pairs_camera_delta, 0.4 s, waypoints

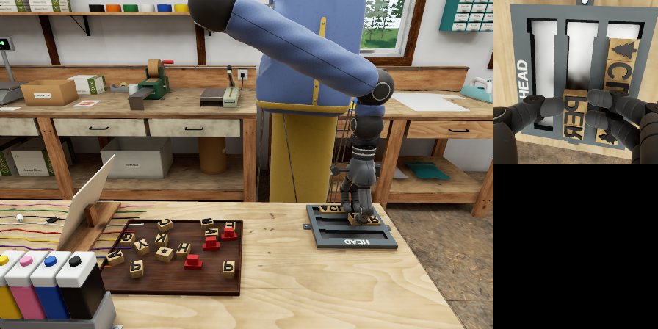R 310 147 863, 0 94 33, 1 -33 94, 26, tips 0 -25 159, 15 23 160, -15 23 160. Base. Camera 554, 0 -90 -44

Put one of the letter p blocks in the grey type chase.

position x=+0 y=+1 z=+3 rotation rx=+2.2 ry=+0.0 rz=+0.0 grip=-15 thumb thumb_x=+0 thumb_y=+6 thumb_z=-3 index index_x=+0 index_y=-5 index_z=-2 middle middle_x=+0 middle_y=-5 middle_z=-2 | base forward=+0 left=+0 turn_left=+0.0
